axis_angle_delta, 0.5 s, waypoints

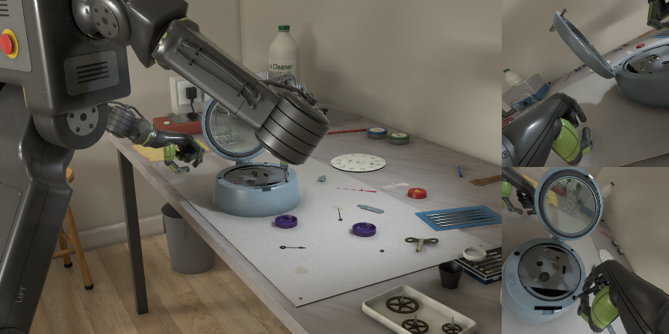R 437 -229 98, 5 0 -100, 88 46 4, 0, tips 17 36 106, 20 53 108, 6 44 64, -10 41 57, -21 40 52. L 450 78 26, 22 -29 -93, -91 29 -31, 3, tips 17 -34 107, 18 -60 107, 6 -43 74, -10 -40 66, -21 -39 59. Base. Camera -620 -997 554, 73 60 -33, 62 -78 -4

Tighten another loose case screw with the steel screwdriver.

right position: 0.0 0.0 2.8; rotation: 0.71 0.71 -0.01 1.7; gripper: 0.0; thumb: 0.2 1.2 -0.6; index: 0.1 -1.2 -0.8; middle: 0.0 0.1 -0.2; ring: -0.1 0.3 -0.2; little: 0.0 0.2 -0.2
left position: 0.0 0.0 0.0; gripper: 0.3; thumb: 0.0 0.0 0.0; index: 0.0 0.0 0.0; middle: 0.0 0.0 -0.1; ring: 0.0 0.0 0.0; little: 0.0 0.0 0.0
base: 0.0 0.0 0.0
